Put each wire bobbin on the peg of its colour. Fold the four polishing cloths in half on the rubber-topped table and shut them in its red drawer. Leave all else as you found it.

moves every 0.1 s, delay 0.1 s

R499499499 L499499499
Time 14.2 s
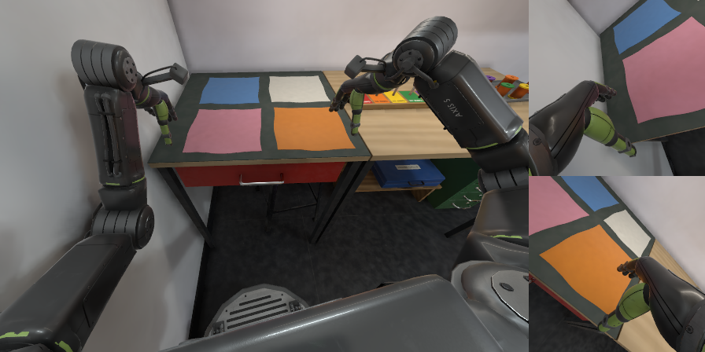C550 R553573363500600500477500597096t515488623i521606624m504606625r487607622l472604602e611563298 L434576358500600500522500402096t515512623i521394624m504394625r487393622l472396602e427589291 E487550

E490498
E466493
E433485
E402479
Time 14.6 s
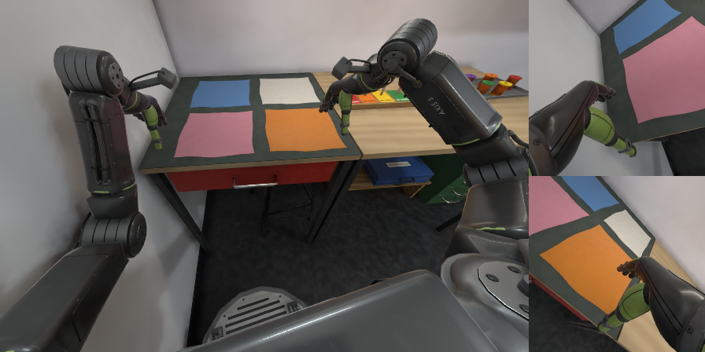C549 R542573367500600500470500595096t515488623i521606624m504606625r487607622l472604602e605563307 L424577353500600500530500405096t515512623i521394624m504394625r487393622l472396602e422589285 E482549

E381474
E376473
E387475
E413481
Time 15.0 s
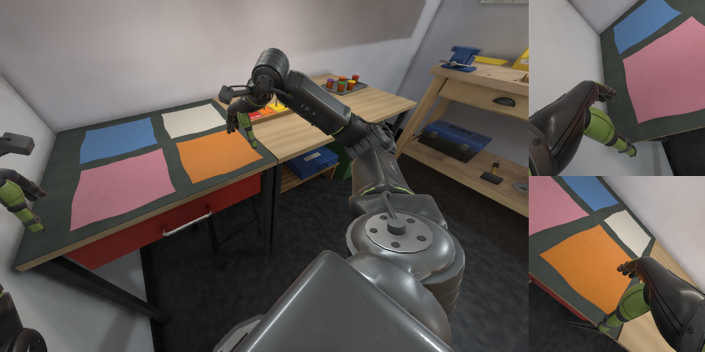C544 R481575371500600500432500574096t515488623i521606624m504606625r487607622l472604602e563565343 L380578309500600500567500426096t515512623i521394624m504394625r487393622l472396602e407591247 E457544

E448489
hold
hold
hold
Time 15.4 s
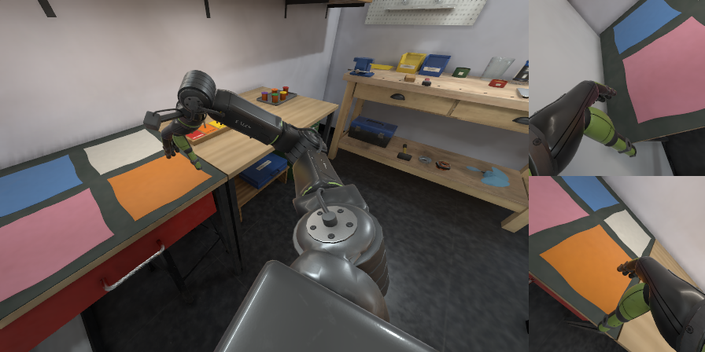C540 R440577359500600500413500550096t515488623i521606624m504606625r487607622l472604602e526566357 L361580269500600500586500450096t515512623i521394624m504394625r487393622l472396602e406592218 E440540

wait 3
R501498499 L501498499
R501493499e500495500 L501494499e500495500
R500486499e500488500 L500487499e500488500
R500479498e499482500 L500480498e500481501
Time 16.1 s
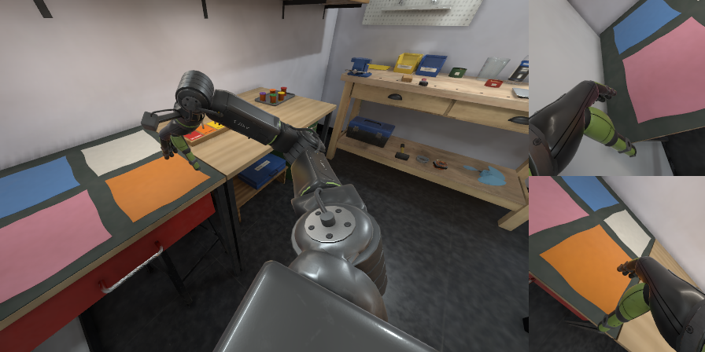C540 R439576359500600500413500550096t515488623i521606624m504606625r487607622l472604602e526566357 L362580268500600500587500450096t515512623i521394624m504394625r487393622l472396602e406592217 E440540

R500474498e498479500 L500475498e499477502
R501475499e498479500 L501475499e499477501
R501478499e500480500 L501477499e499479500
R500479498e500481500 L500479499e500480500
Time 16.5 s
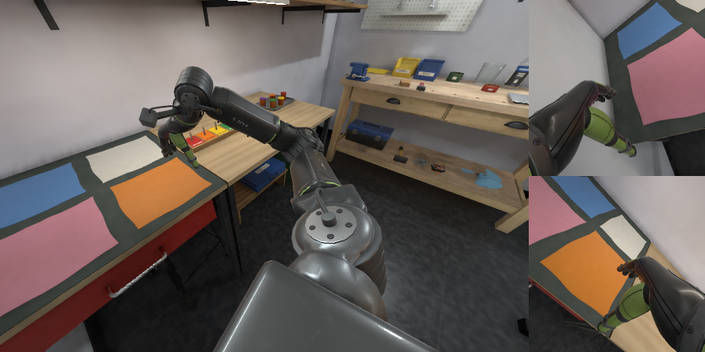C540 R439575359500600500413500550096t515488623i521606624m504606625r487607622l472604602e525566357 L361578268500600500587500450096t515512623i521394624m504394625r487393622l472396602e406591218 E440540

R500479498e500480500 L500480499e501481500
R500479499e500480500 L500480498e501480500
R501478499e500479500 L501479498e500480500
R501481498e501481500 L501481499e501482500
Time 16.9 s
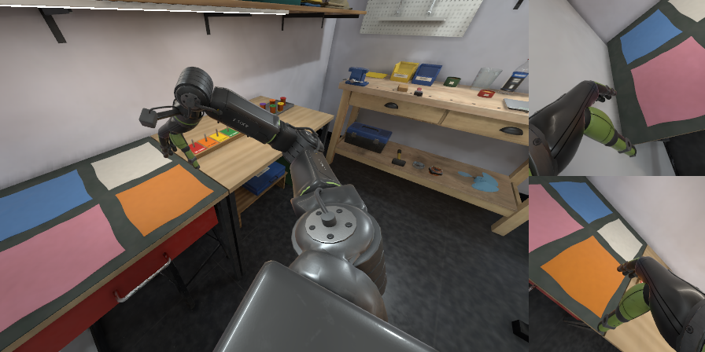C540 R439575359500600500413500550096t515488623i521606624m504606625r487607622l472604602e525565357 L361578268500600500587500450096t515512623i521394624m504394625r487393622l472396602e406590218 E440540

R500487498e503485500 L500487499e502487499
R500495499 Le502495499
hold
hold
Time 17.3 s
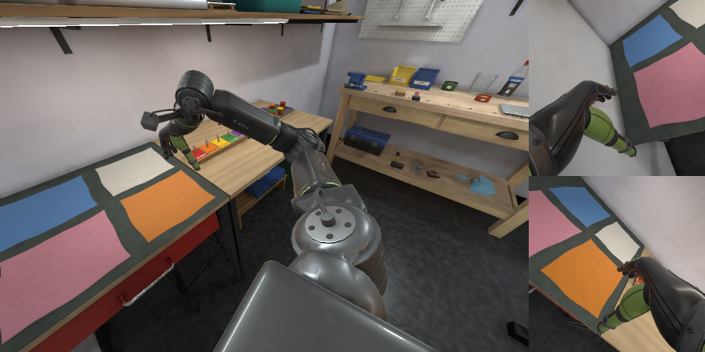C540 R439576359500600500413500549096t515488623i521606624m504606625r487607622l472604602e526566357 L361580268499600500587501450096t515512623i521394624m504394625r487393622l472396602e406592217 E440540

L501498498
hold
B500499500
B500496501
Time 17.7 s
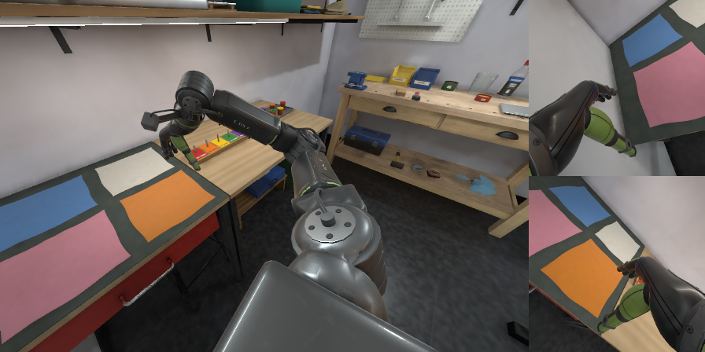C540 R439577359500600500413500550096t515488623i521606624m504606625r487607622l472604602e526566357 L362580268500600500587500450096t515512623i521394624m504394625r487393622l472396602e406592217 E440540

B499491502
B498486504
L502498501 B498481505
B498475507
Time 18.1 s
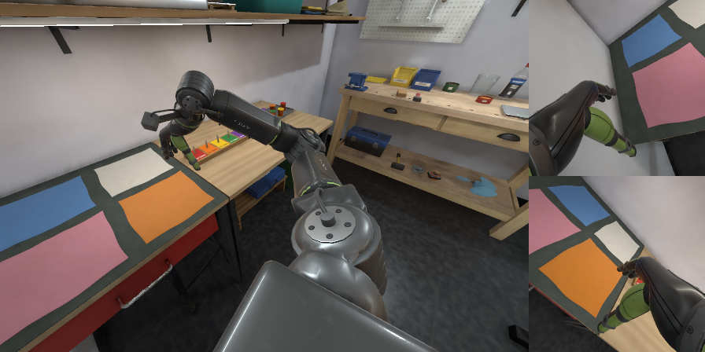C540 R439577359500600500413500549096t515488623i521606624m504606625r487607622l472604602e527566358 L362580268500600500587500450096t515512623i521394624m504394625r487393622l472396602e408592219 E440540

B497470508
B497466509
B496462510
B496458511
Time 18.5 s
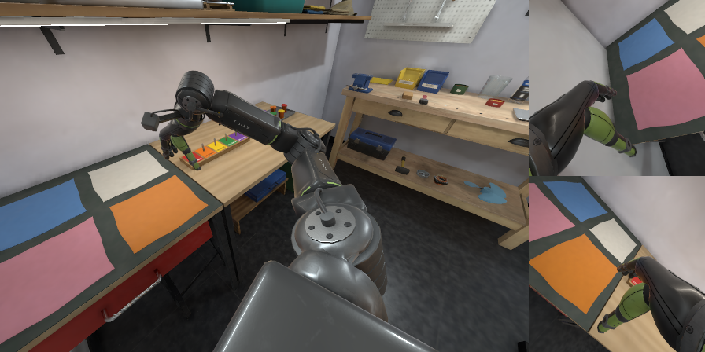C540 R439577359500600500413500550096t515488623i521606624m504606625r487607622l472604602e526566357 L362580268500600500587500450096t515512623i521394624m504394625r487393622l472396602e406592218 E440540

B496454512
B496450513
B495447514
B495444515
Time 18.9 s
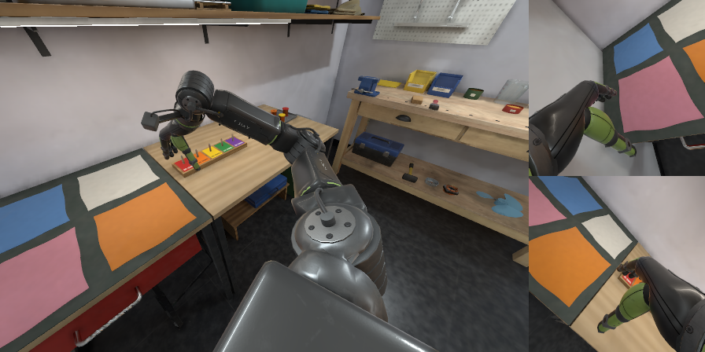C540 R439577359500600500413500550096t515488623i521606624m504606625r487607622l472604602e526566357 L362580268500600500587500450096t515512623i521394624m504394625r487393622l472396602e406592218 E440540

B495442516
B495440516
B494438516
B494437517
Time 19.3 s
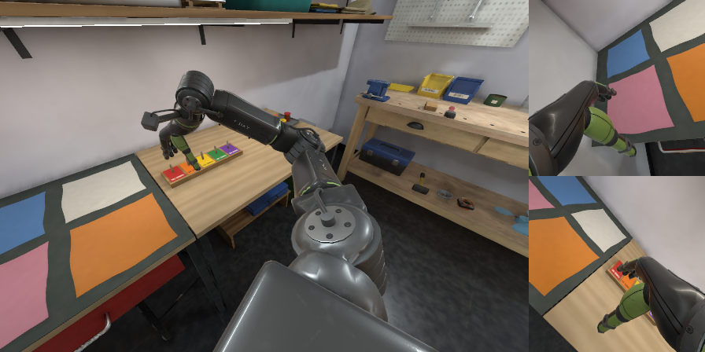C540 R439577359500600500413500550096t515488623i521606624m504606625r487607622l472604602e526566357 L362580268500600500587500450096t515512623i521394624m504394625r487393622l472396602e406592218 E440540

B495437517
B495437517
B494437517
B494437517
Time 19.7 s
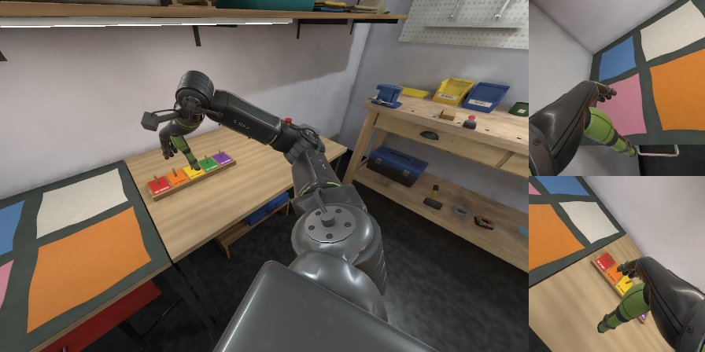C540 R439577359500600500413500550096t515488623i521606624m504606625r487607622l472604602e526566357 L361580268499600500587500450096t515512623i521394624m504394625r487393622l472396602e406592217 E440540

B494438516
B495439516
B495442516
B495444515
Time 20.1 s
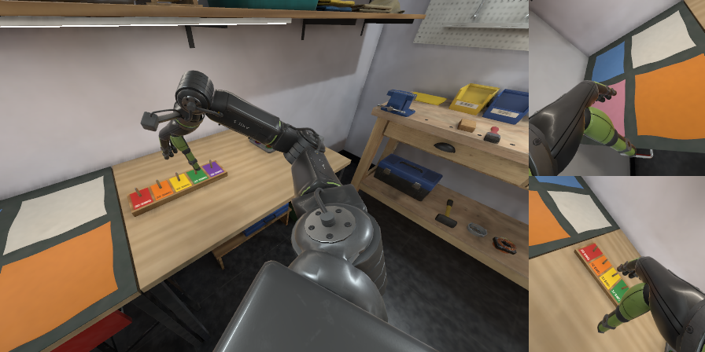C540 R439577359500600500413500549096t515488623i521606624m504606625r487607622l472604602e525566357 L361580268499600500587500450096t515512623i521394624m504394625r487393622l472396602e406592217 E440540

B495446514
B496450513
B496454512
B496456512
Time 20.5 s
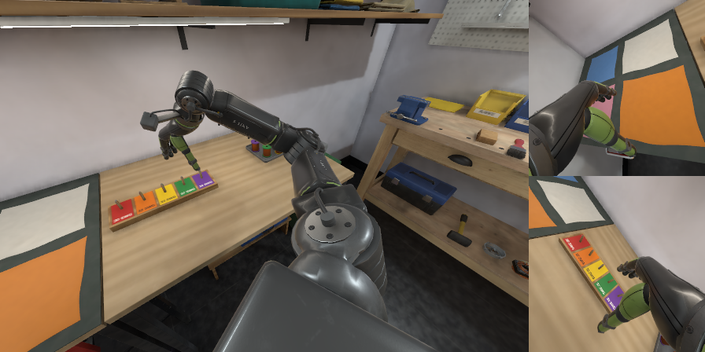C540 R439577358500600499413500549096t515488623i521606624m504606625r487607622l472604602e526566359 L361580268500600500587500450096t515512623i521394624m504394625r487393622l472396602e407592219 E440540

B496460511
B497465509
B497470508
B497475507
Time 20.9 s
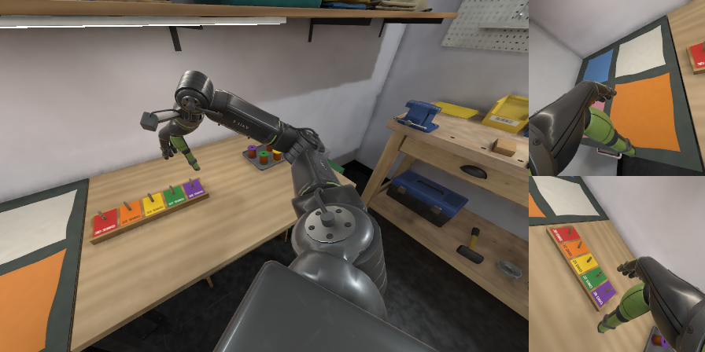C540 R439577358500600499413500549096t515488623i521606624m504606625r487607622l472604602e525566356 L361580268499600500587500450096t515512623i521394624m504394625r487393622l472396602e406592217 E440540

B498479506
B499484504
B499490502
B499495501
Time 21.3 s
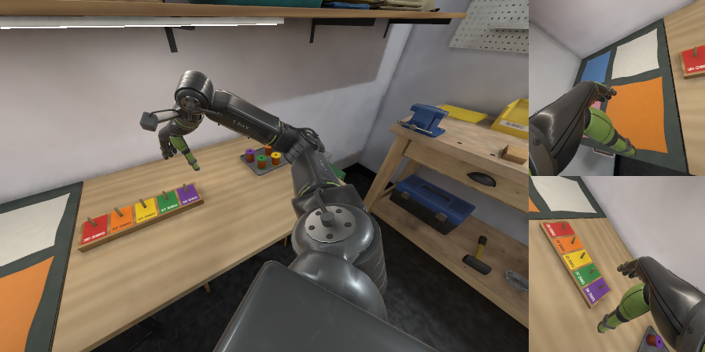C540 R439576358500600500413500549096t515488623i521606624m504606625r487607622l472604602e525566357 L361580267500600500587500450096t515512623i521394624m504394625r487393622l472396602e406592217 E440540

hold
hold
hold
hold
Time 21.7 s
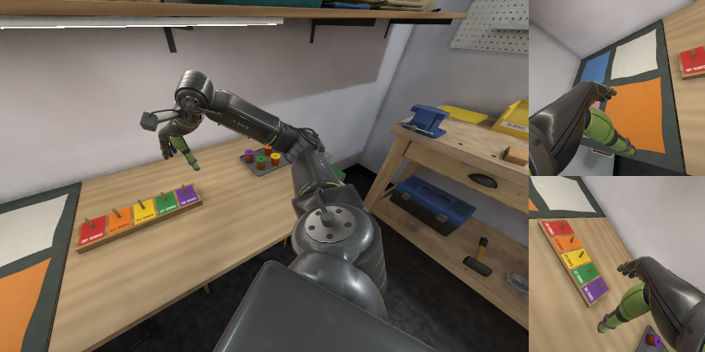C540 R439576358500600500413500549096t515488623i521606624m504606625r487607622l472604602e525566357 L361580268500600500587500450096t515512623i521394624m504394625r487393622l472396602e406592217 E440540

hold
E510500
E534500
E561500
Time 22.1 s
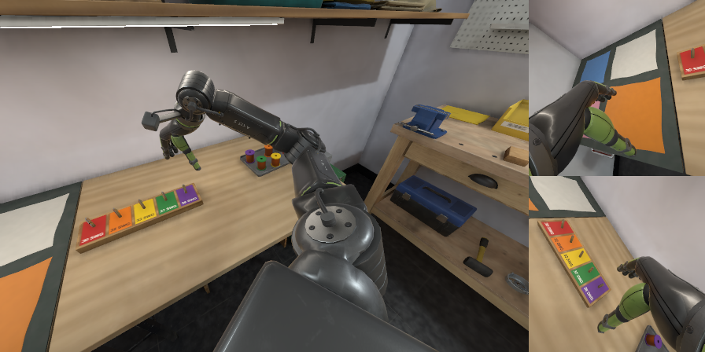C540 R440577359500600499414500550096t515488623i521606624m504606625r487607622l472604602e527566357 L362580269500600500586500449096t515512623i521394624m504394625r487393622l472396602e406592218 E440540

E577500
E571500
E546500
hold
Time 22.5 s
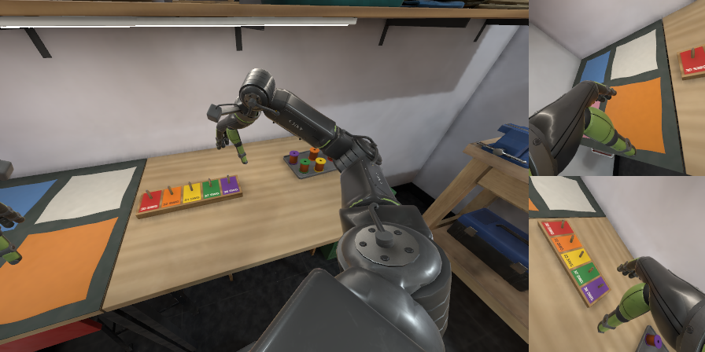C540 R479577370500600500431500572096t515488623i521606624m504606625r487607622l472604602e561566344 L378580306500600500569500427096t515512623i521394624m504394625r487393622l472396602e407592244 E457540

hold
hold
hold
hold
hold
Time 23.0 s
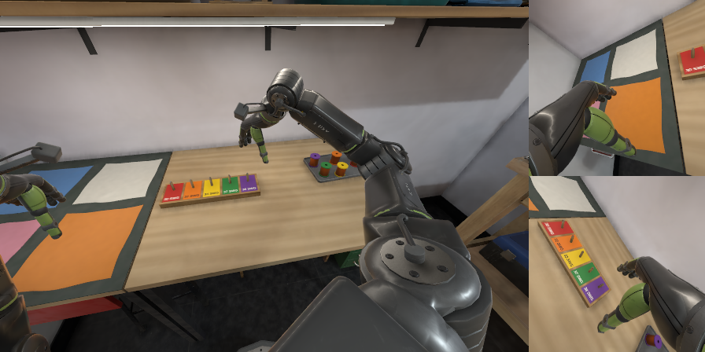C540 R490577371500600500437500578096t515488623i521606624m504606625r487607622l472604602e570566338 L385580315500600500563500422096t515512623i521394624m504394625r487393622l472396602e408592251 E461540

hold
Rr500498500
Ri501500500m501500500r500475500l501490505
Ri502500500m502500500r501445484l504460505
Rr502440459l507438484
Ri502500500r503460446l506447457
Rr502486464l503474455
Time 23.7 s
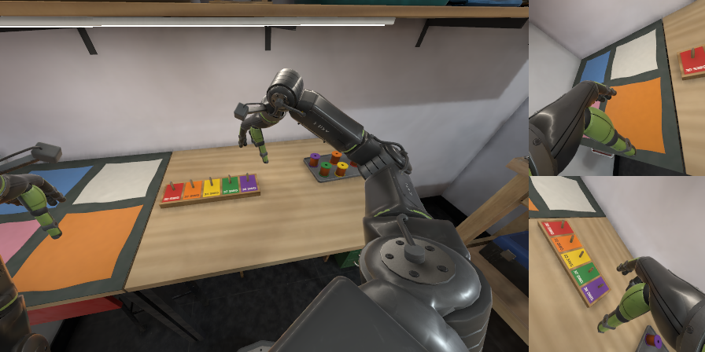C540 R490577371500600500437500578096t515488623i523605624m506606625r488554606l476564607e570566338 L385580315500600500563500422096t515512623i521394624m504394625r487393622l472396602e408592251 E461540

Rl500497472
Rr500500498l500500493
Rr500501496l500501496
R503499501500501500500
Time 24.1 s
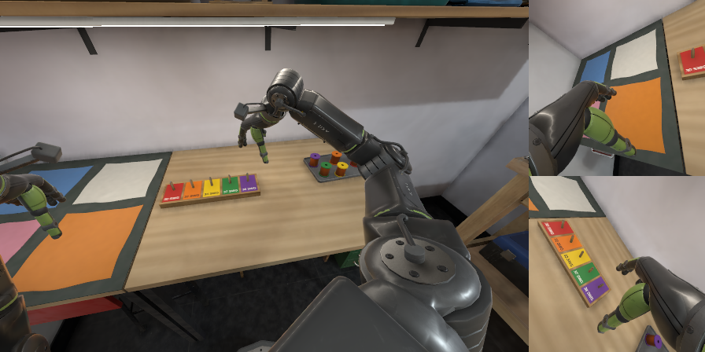C540 R490577371500600500437500578096t515488623i524605624m506606625r490540570l478539562e570566338 L385580315500600500563500422096t515512623i521394624m504394625r487393622l472396602e408592251 E461540

R507500504500503500500t500501500i500497501r500500497
R515501511500506500500t500507502i500494502m500496501r500500498l501500499
R523503517500508500500t500505501i500495501m500495500r500500499
R529504522501510500500t500504501
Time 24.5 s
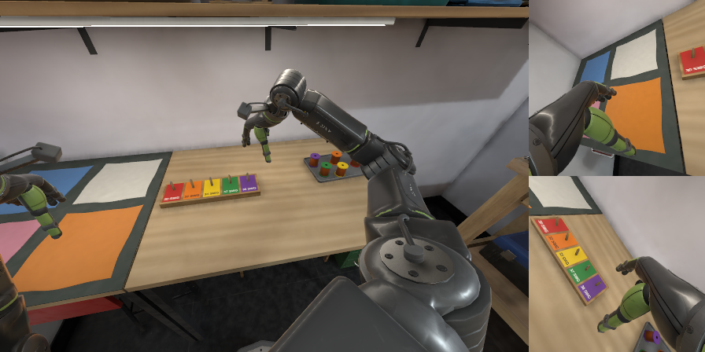C540 R493577374500600499441501581096t515489623i524603625m506606626r490540566l478539559e573566337 L385580315500600500563500422096t515512623i521394624m504394625r487393622l472396602e408592251 E461540

R532504524501511500500t500503500i500497499m500497499
R532504524500511500500i500501500m501500500
R532504524500511500500t500510502i500497501m500496501r500500499l500500499
R532504524501511500500t500504500i500496500m500495500r500500501l500500501
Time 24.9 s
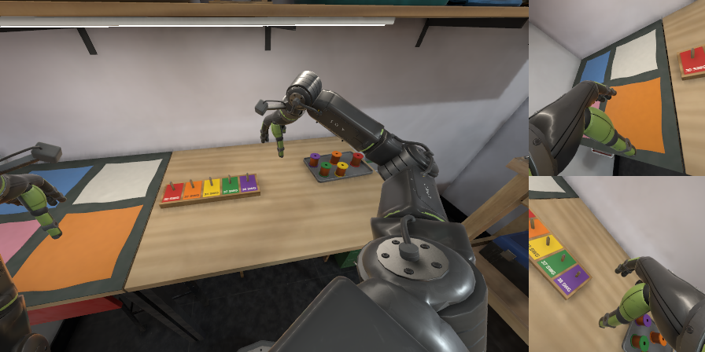C540 R507580385500600499454501589089t515495624i524599625m506601625r490540566l479539559e581563333 L385580315500600500563500422096t515512623i521394624m504394625r487393622l472396602e408592251 E461540

R532504524501512500500t500503500i500496500
R531504525500512500500m500496499r500500501l500500501
R531505524500511499500t500502499i500497499m500495500
R532505524501511499500m500495500
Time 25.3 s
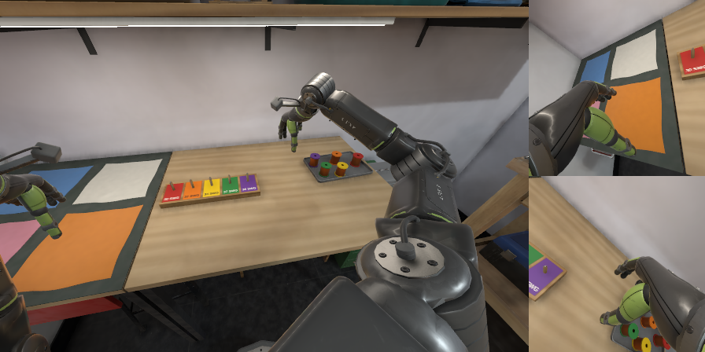C540 R521582397499600499471500596080t515500625i524595626m506596625r490540566l479539560e585561330 L385580315500600500563500422096t515512623i521394624m504394625r487393622l472396602e408592251 E461540

R532504524501511500500t500503500i500497500m500495501
R530505523501511500500t500505500i500494500m500495500
R527507520501510500500t500506501i500496501m500498500
R522510516500508500500t500514500i500493500m500495499r500500497l500500498
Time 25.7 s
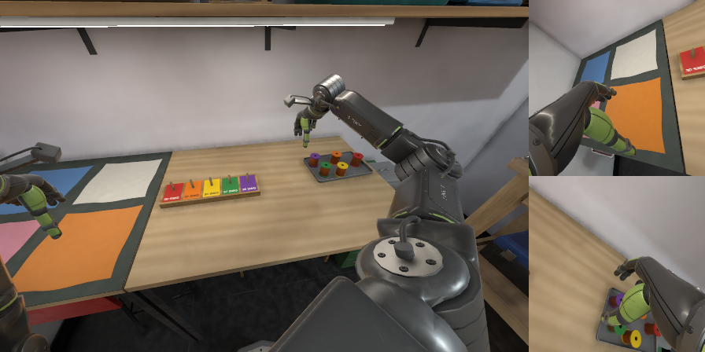C540 R535585408500600500487500599072t515503624i524591625m506589626r490540566l479539560e587561329 L385580315500600500563500422096t515512623i521394624m504394625r487393622l472396602e408592251 E461540

R519512512500505499500t499500500i500500499m500499500r500500499l501500500
R515514509501504499500t500510499i500494499m500494499r500500499l500500499
R513514508501504500500t500495499i500501500m501500500r500500501l500500501
R513515508500503500500m500501500
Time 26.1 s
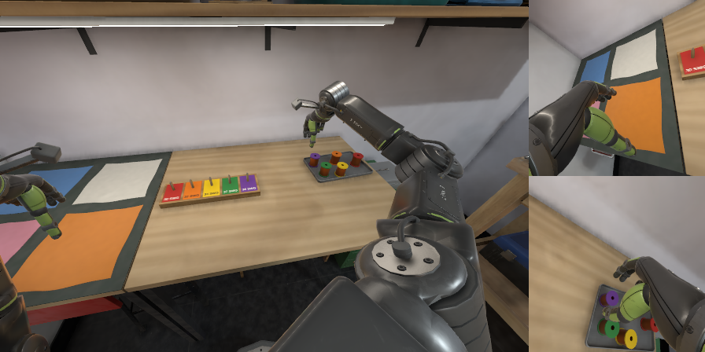C540 R543590414500600500496500600060t515511625i524586625m506586625r490540565l479539559e587561328 L384580315500600500563500422096t515512623i521394624m504394625r487393622l472396602e408592251 E461540

R513515508500503500500t500494500
R511514507501503500500
R509511505501502500500
R507506503500502500500
